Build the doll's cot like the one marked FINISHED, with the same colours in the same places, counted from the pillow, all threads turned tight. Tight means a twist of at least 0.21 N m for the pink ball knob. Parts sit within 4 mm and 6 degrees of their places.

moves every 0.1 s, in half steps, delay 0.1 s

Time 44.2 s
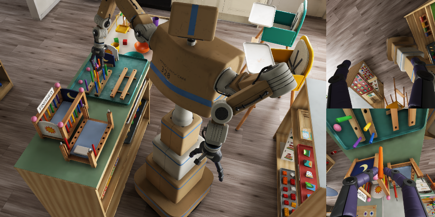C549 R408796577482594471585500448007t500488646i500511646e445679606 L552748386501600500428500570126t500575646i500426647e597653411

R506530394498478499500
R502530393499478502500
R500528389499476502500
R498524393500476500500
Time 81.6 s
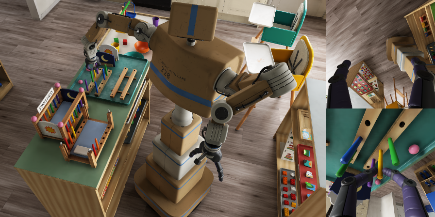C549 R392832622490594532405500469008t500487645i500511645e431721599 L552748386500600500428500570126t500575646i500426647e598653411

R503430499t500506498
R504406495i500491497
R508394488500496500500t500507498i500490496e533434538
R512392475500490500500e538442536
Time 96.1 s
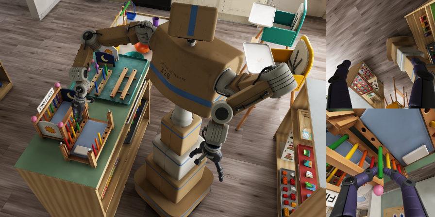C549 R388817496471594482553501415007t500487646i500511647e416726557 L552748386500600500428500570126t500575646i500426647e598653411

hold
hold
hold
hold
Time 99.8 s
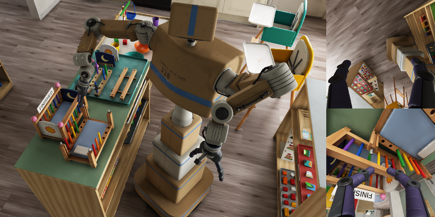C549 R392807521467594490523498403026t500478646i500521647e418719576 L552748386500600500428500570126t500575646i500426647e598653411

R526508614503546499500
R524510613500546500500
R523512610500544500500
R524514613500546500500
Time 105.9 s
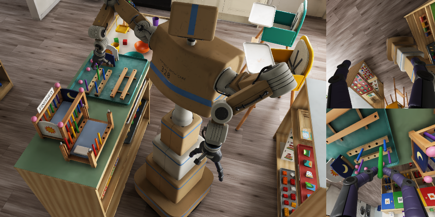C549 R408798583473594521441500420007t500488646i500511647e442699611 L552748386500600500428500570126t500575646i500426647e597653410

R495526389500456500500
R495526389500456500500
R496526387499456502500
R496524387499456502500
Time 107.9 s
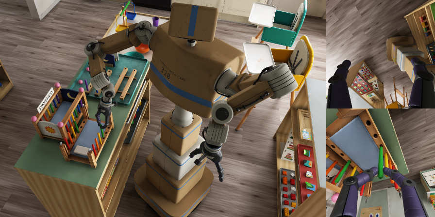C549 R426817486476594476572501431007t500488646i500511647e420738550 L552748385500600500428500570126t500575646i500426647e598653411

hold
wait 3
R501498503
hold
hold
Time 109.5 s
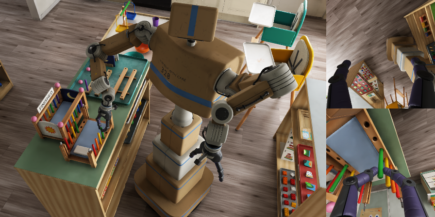C549 R425825486476594476572501431007t500488646i500511647e422742551 L552748386500600500428500570126t500575646i500426647e598653411

Rt500506497i500490496
Rt500502499i500497499
Rt500499500i500501500
Rt500497500i500503500
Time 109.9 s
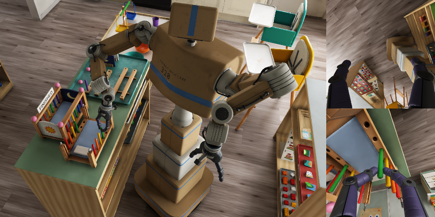C549 R425825486476594476572501431009t500487646i500512647e422742552 L552748385500600500428500570126t500575646i500426647e598653411

Rt500496500i500504500
hold
Rt500499500
hold
R501494503t500495500i500506500
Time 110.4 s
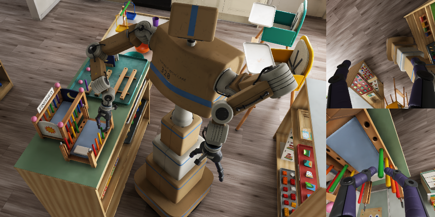C549 R425825486476594476572501431016t500483646i500515647e422742552 L552748386500600500428500570126t500575646i500426647e598653411

R501476503t500495500
R502456501
R501436503e484462488
R498430513e481452493
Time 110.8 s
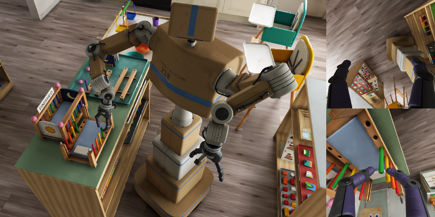C549 R425821487476594476572500431025t500479646i500520647e421740551 L552748386500600500428500570126t500575646i500426647e598653411

R491450542503500499500
R484476575504500497500
R479494596504500495500
R475502608504500495500
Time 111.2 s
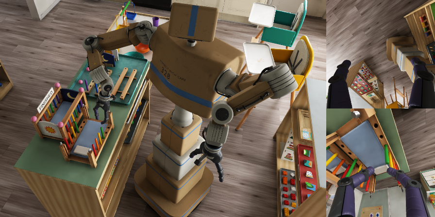C549 R424811494476594476572501431027t500478646i500521647e418732557 L552749385500600500428500570126t500575646i500426647e598653411

R474506610504500495500
R475508608
R475510603502500496500
R475510603504500495500
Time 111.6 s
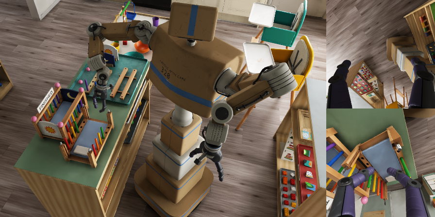C549 R418812516479595479572501431027t500478646i500521647e421726580 L552748386500600500428500570126t500575646i500426647e598653411

R474510605504502495500
R475510608504500495500
R476512606504500497500
R476512606504500497500
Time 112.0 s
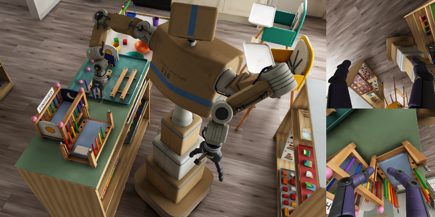C549 R413815537482597482572500430027t500478646i500521647e428717596 L552748386500600500428500570126t500575646i500426647e598653411

R476512606504500497500
R476512606503500495500
R477512604504502497500
R476514606504502497500
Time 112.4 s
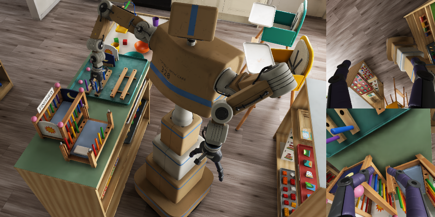C549 R407818559485598484572500431027t500478646i500521647e435709605 L552748386500600500428500570126t500575646i500426647e598653411

R477512604504500497500
R479510596504500497500
R485508573504500497500
R491504547
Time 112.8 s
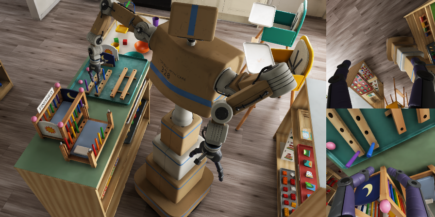C549 R402821580487598486572500430027t500478646i500521647e437706607 L552748386500600500428500570126t500575646i500426647e598653411

R498500523
hold
hold
hold
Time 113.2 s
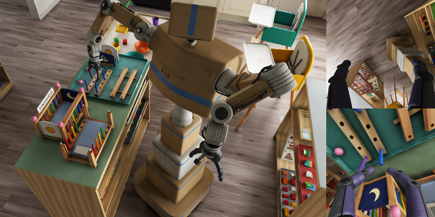C549 R400822586488598487572500430027t500478646i500521647e437706607 L552748386500600500428500570126t500575646i500426647e598653411

hold
hold
R504498497
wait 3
R504522502t500503499i500496499
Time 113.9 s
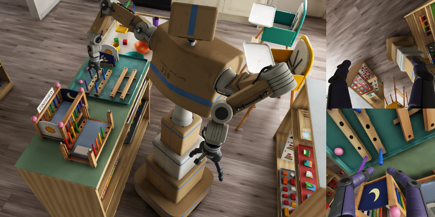C549 R400823586488598487572500430027t500478646i500521647e437706607 L552748386500600500428500570126t500575646i500426647e598653411

R505546504t500506498i500491497
R505550504t500502499i500497499
R504534502t500504499i500494498
R504518500t500502501i500498501
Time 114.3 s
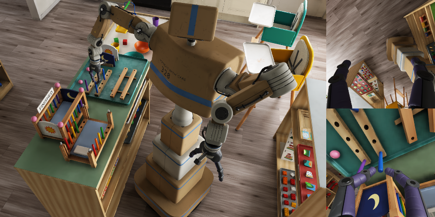C549 R401830586488598487572500430017t500482645i500516645e435711605 L552748386500600500428500570126t500575646i500426647e598653411

R503506499
Rt500502501i500499502
Rt500504501i500497501
Rt500504500i500496500
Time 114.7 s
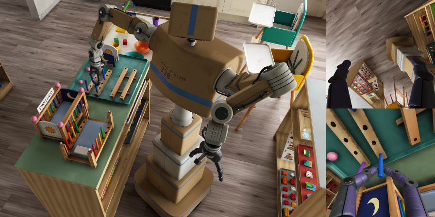C549 R401833586488598487572500430013t500484646i500514646e434713604 L552748386500600500428500570126t500575646i500426647e598653411

Rt500505500i500495500
Rt500502499i500496499
Rt500505498i500492497
R504494502t500508496i500487494
R504478502
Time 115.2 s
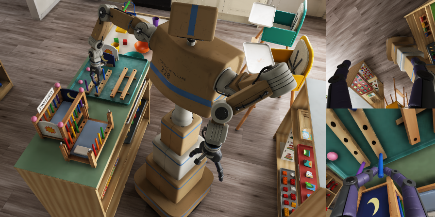C549 R401833586488598487572500430009t500487646i500512647e434713604 L552748386500600500428500570126t500575646i500426647e598653411

R504460497t500509496i500487494
R502444486500502500500i500487495
R504438469e516470517
R507444439500504500500e511486510
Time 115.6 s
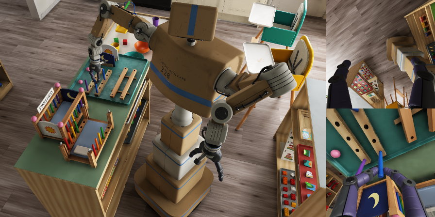C549 R401826585488598487571500430007t500488646i500511647e436708606 L552748386501600500428500570126t500575646i500426647e598653411

R510456409500506500500
R509466393500508500500
R509472389500508500500
R509474389500508500500
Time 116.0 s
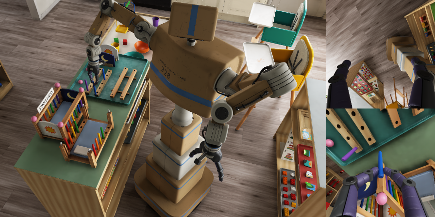C549 R402817569487598488568500427007t500488646i500512647e436707606 L552748386500600500428500570126t500575646i500426647e598653411

R509476387500508500500
R508478386500508500500
R506482390500508500500
R502488388500508500500
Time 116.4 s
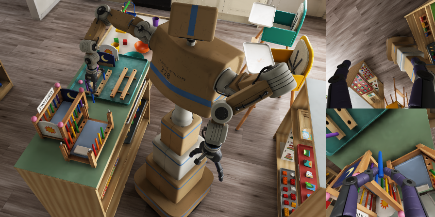C549 R403813546486598489564500423007t500488646i500511647e429715598 L552748386501600500428500570126t500575646i500426647e598653411

R499494386500508500500e455542403
R488502390500508500500
R475508395500508500500
R457518409500508500500
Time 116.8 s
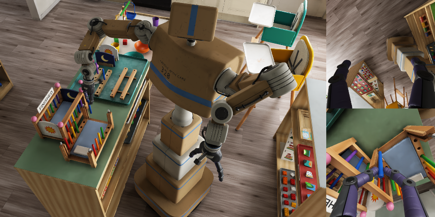C549 R402812523486598490559500420007t500488646i500511647e420724579 L552748386500600500428500570126t500575646i500426647e598653411

R443522424500508500500
R445520452500506500500
R461512475499504502500
R479504492
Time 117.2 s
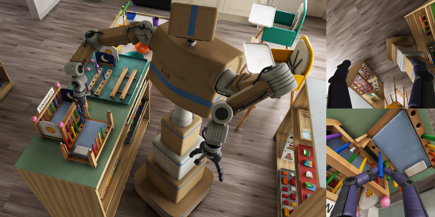C549 R392816507487599491555500417007t500488646i500511647e417729561 L552748385500600500428500570126t500575646i500426647e598653411

hold
hold
hold
R502498501
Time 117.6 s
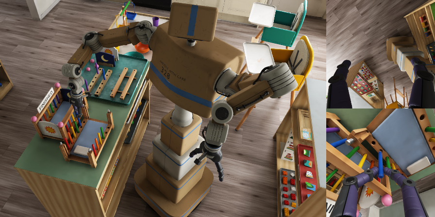C549 R389817506486598491554500416007t500488646i500511647e417730559 L552748386500600500428500570126t500575646i500426647e598653411

hold
R504504502498500499500
R503516504495500497500
R503528504
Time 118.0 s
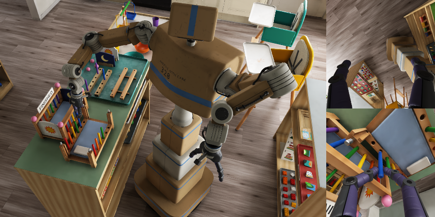C549 R389818505486598490554499416007t500488646i500511647e417730559 L552748386500600500428500570126t500575646i500426647e598653411

R503536504
R502528501
hold
hold
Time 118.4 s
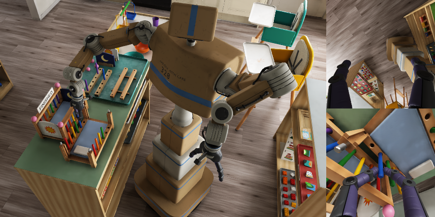C549 R389825506487598488554497416007t500488646i500511647e418733559 L552748386500600500428500570126t500575646i500426647e598653411

hold
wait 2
Rt500506498i500490496
Rt500502500i500496499
Rt500499500i500501500
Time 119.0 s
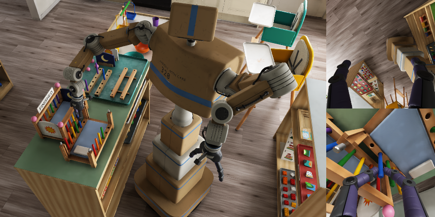C549 R389825506487598488554497416007t500488646i500512647e419733559 L552748386500600500428500570126t500575646i500426647e598653411

Rt500497500i500503500
Rt500497499i500504499
Ri500503500
Ri500502500
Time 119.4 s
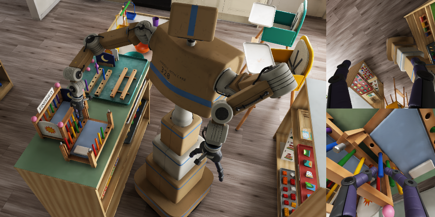C549 R389825506487598488554497416013t500485646i500515646e419733559 L552748386500600500428500570126t500575646i500426647e598653411

hold
R502496501t500495500i500505500
R502480501
R502460501
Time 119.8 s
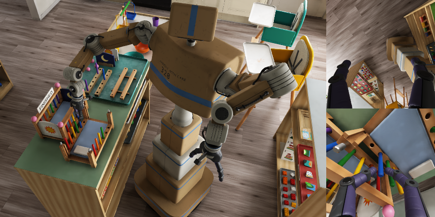C549 R389824506487598488554497416019t500482646i500517647e419733559 L552748386500600500428500570126t500575646i500426647e598653411

R502438501
R504428502i500501500
R504436502
R504456502
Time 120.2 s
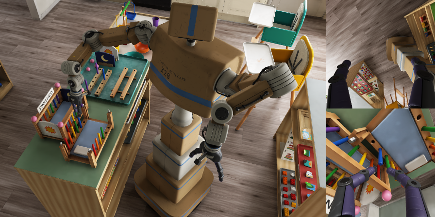C549 R389812506486598488554497416025t500479646i500520647e417729561 L552748386500600500428500570126t500575646i500426647e598653411

R502476501
hold
hold
hold
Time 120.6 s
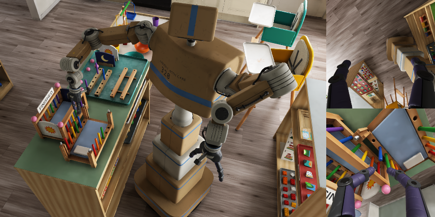C549 R389809506487598488554497416025t500479646i500521647e417726562 L552748386500600500428500570126t500575646i500426647e598653411

hold
B494497500
B483491500
B471484500
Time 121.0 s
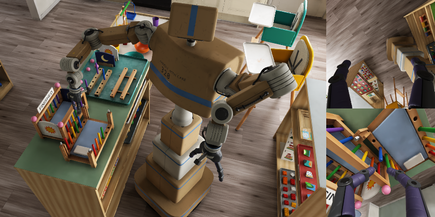C549 R389809506487598489554498416025t500479646i500521647e417726563 L552749386501600501428500570126t500575646i500426647e598653412

B460477501
B453473501
B448470501
B447470500
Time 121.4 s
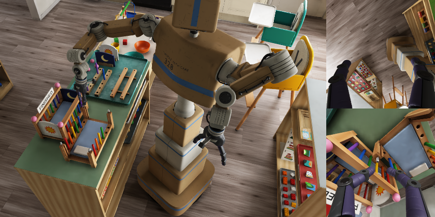C549 R395808526486598488555497416025t500479646i500521647e421726580 L558748406500600500428500569126t500575646i500426647e604653429

B450472500
B454475500
B463480500
B473485500
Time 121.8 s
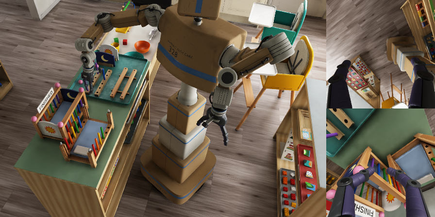C549 R400809548487598488555497416025t500479646i500521647e427726601 L563748429500600500428500569126t500575646i500426647e609653451

B485491500
hold
hold
hold
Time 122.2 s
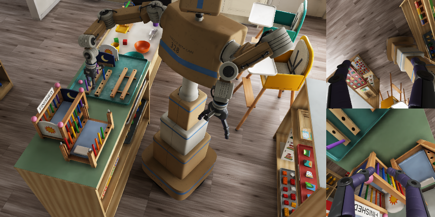C549 R402809554487598488555497416025t500479646i500521647e429726609 L565748434500600500428500569126t500575646i500426647e610653459

hold
hold
hold
hold
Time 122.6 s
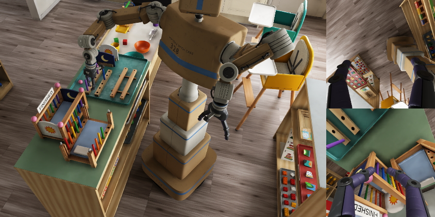C549 R402809554487598488555497416025t500479646i500521647e429726610 L565748434500600500428500569126t500575646i500426647e611653459

hold
hold
hold
R506500525499498502500
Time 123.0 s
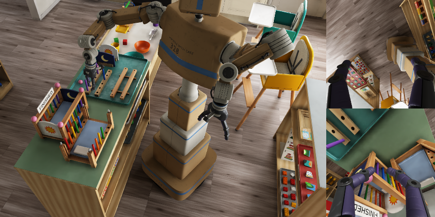C549 R402809553487598488555497416025t500479646i500521647e429726610 L565748434500600500428500569126t500575646i500426647e611653459

R509506551498496504500
R513514579497492505500
R515520600497490507500
R516520610495490506500
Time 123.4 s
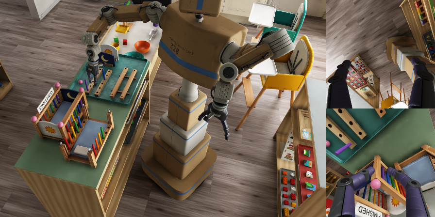C549 R403811565484598487558498418025t500479646i500521647e431726619 L565748434500600500428500569126t500575646i500426647e611653459

R517520614495490506500
R516520610495490506500
R516520610497490507500
R516520612497488507500
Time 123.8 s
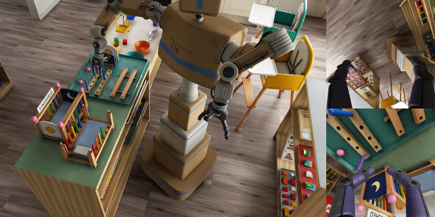C549 R406816588481597482564499423025t500479646i500521647e438720640 L565748434500600500428500569126t500575646i500426647e611653459

R515520609494488508500
R516520612494490508500
R515516603495492506500
R511512580496492505500
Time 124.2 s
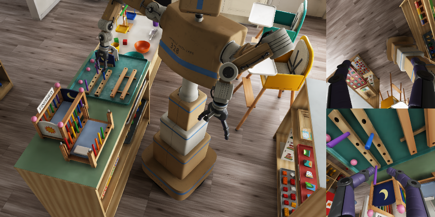C549 R408821610477595478569500428025t500479646i500521647e446711651 L565748434500600500428500569126t500575646i500426647e611653459

R509508551496494505500
R506502525
R505498509
hold
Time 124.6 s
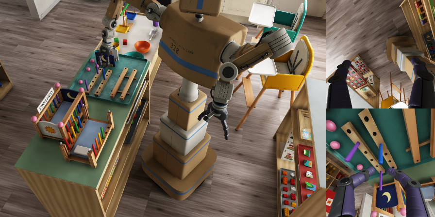C549 R409822619476594475572500430025t500479646i500521647e448707654 L565748434500600500428500569126t500575646i500426647e610653459

hold
R503512499t500503501i500496500
R503528499t500502499i500495498
R503540499t500503500i500497500
R503542499t500503499i500495499
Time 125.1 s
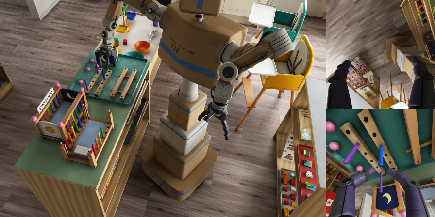C549 R409825619476594475572500430021t500481646i500518647e448710653 L565748434500600500428500569126t500575646i500426647e611653459

R503532499t500501501i500500501
R503516499t500502500i500496499
R504504502t500503501i500497501
R504500502t500504500i500496500
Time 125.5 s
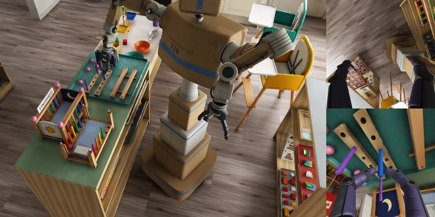C549 R409832619476594475572500430016t500483646i500516646e446715651 L565748434500600500428500569126t500575646i500426647e611653459

Rt500504500i500496500
R503498499t500505500i500495500
Rt500502499i500497499
Rt500504498i500493497
